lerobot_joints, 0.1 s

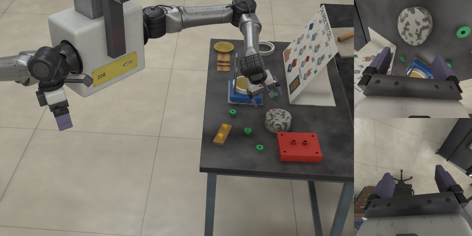R joints 5 108 22 127 -61 92 -26, 335 -382 1180, 13 6 -99, 92 -37 10, 94. L joints 89 67 -99 115 -118 92 14, 486 416 937, 18 40 -90, -54 -72 -43, 94. Torso joints 293. Base. Camera 1418 -962 2088, -57 55 -61, 69 72 0
{"right_j1.pos": 5.1, "right_j2.pos": 108.3, "right_j3.pos": 22.2, "right_j4.pos": 126.7, "right_j5.pos": -61.4, "right_j6.pos": 91.6, "right_j7.pos": -26.3, "right_grip.pos": 100, "left_j1.pos": 89.3, "left_j2.pos": 66.7, "left_j3.pos": -99.0, "left_j4.pos": 114.6, "left_j5.pos": -118.2, "left_j6.pos": 92.2, "left_j7.pos": 14.0, "left_grip.pos": 100, "t1.pos": 292.6, "forward.pos": 0.0, "left.pos": 0.0, "turn_left.pos": 0.0}

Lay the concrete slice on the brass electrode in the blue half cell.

{"right_j1.pos": 5.2, "right_j2.pos": 108.1, "right_j3.pos": 22.1, "right_j4.pos": 126.8, "right_j5.pos": -61.4, "right_j6.pos": 91.6, "right_j7.pos": -26.2, "right_grip.pos": 100, "left_j1.pos": 88.0, "left_j2.pos": 58.1, "left_j3.pos": -101.2, "left_j4.pos": 108.6, "left_j5.pos": -121.6, "left_j6.pos": 95.3, "left_j7.pos": 10.1, "left_grip.pos": 100, "t1.pos": 292.7, "forward.pos": 0.0, "left.pos": 0.0, "turn_left.pos": 0.0}
